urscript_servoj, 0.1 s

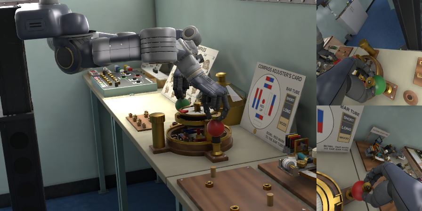R joints 48 96 -101 107 57 -88 108, 499 -255 149, 0 -1 -100, 71 -71 1, 23, tips 14 27 125, 26 64 126, 5 65 126, -10 43 56, -22 41 51. L joints 23 80 -79 62 113 -93 -88, 494 65 149, 0 -1 -100, 61 79 0, 23, tips 13 -28 124, 23 -66 125, 5 -66 125, -10 -43 56, -22 -41 51. Torso joints 615. Base. Camera -52 -1599 588, 25 93 -26, 96 -28 -6
servoj([0.8304, 1.6777, -1.7591, 1.8631, 0.9872, -1.5437, 1.8822]) # right
rq_move(195) # right
set_thumb([0.014, 0.027, 0.125]) # right
set_index([0.026, 0.064, 0.126]) # right
set_middle([0.005, 0.065, 0.126]) # right
set_ring([-0.010, 0.043, 0.056]) # right
set_little([-0.022, 0.041, 0.051]) # right
servoj([0.4019, 1.3989, -1.3873, 1.0768, 1.9809, -1.6294, -1.5344]) # left
rq_move(194) # left
set_thumb([0.013, -0.028, 0.124]) # left
set_index([0.023, -0.066, 0.125]) # left
set_middle([0.005, -0.066, 0.125]) # left
set_ring([-0.010, -0.043, 0.056]) # left
set_little([-0.022, -0.041, 0.051]) # left
set_torso([0.615])
set_base([0.000, 0.000, 0.0000])

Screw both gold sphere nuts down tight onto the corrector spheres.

servoj([0.8959, 1.6787, -1.7593, 1.9016, 0.9537, -1.4295, 1.7331]) # right
rq_move(177) # right
set_thumb([0.014, 0.023, 0.124]) # right
set_index([0.026, 0.069, 0.125]) # right
set_middle([0.004, 0.070, 0.125]) # right
set_ring([-0.010, 0.043, 0.057]) # right
set_little([-0.021, 0.041, 0.051]) # right
servoj([0.4578, 1.3799, -1.3788, 1.1508, 1.9551, -1.5407, -1.3865]) # left
rq_move(176) # left
set_thumb([0.013, -0.024, 0.124]) # left
set_index([0.023, -0.070, 0.125]) # left
set_middle([0.006, -0.070, 0.125]) # left
set_ring([-0.010, -0.042, 0.058]) # left
set_little([-0.022, -0.041, 0.052]) # left
set_base([0.000, 0.000, 0.0002])
